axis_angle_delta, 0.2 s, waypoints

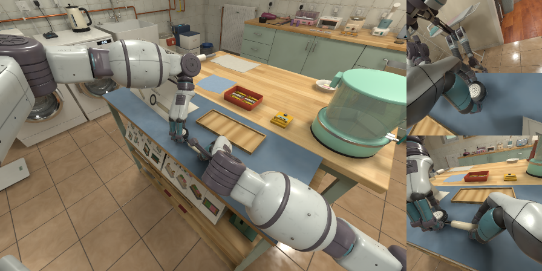R 611 194 22, 19 61 -77, 95 -30 0, 7, tips 22 37 153, 24 74 155, 9 56 78. L 655 324 45, 0 0 -100, 96 29 0, 61, tips 20 -16 153, 34 -98 154, 8 -98 155. Base. Head 24 44. Camera 232 33 515, 65 29 -70, 40 -91 0

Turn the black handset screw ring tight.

right position: 0.0 -0.1 -0.1; rotation: -0.35 0.03 0.94 0.1; gripper: 0.0; thumb: -0.1 1.4 -0.3; index: 0.2 -1.3 -0.4; middle: 0.0 0.0 0.0
left position: 0.1 0.0 0.3; rotation: 0.00 0.00 1.00 7.0; gripper: 6.2; thumb: 0.0 0.1 0.0; index: 0.0 -0.1 0.0; middle: 0.0 -0.1 0.0
base: 0.0 0.0 0.0
head: -0.1 0.0
